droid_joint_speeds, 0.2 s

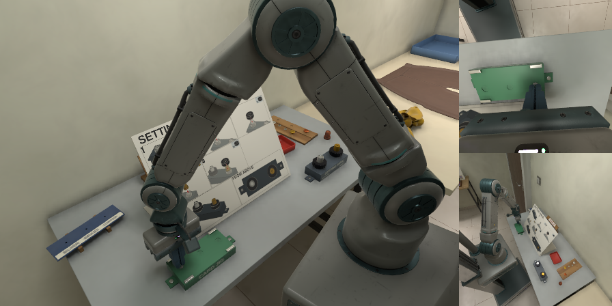R joints -43 32 -6 119 6 29 45, 401 273 40, 0 0 -100, 20 98 0, 1. Torso joints 549. Base. Camera 38 530 647, 51 -63 -59, -79 -61 -2

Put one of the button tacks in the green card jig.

[-0.01, 0.02, 0.00, -0.02, 0.00, 0.00, 0.01, 1.00, 0.000, 0.000, 0.000, 0.00]
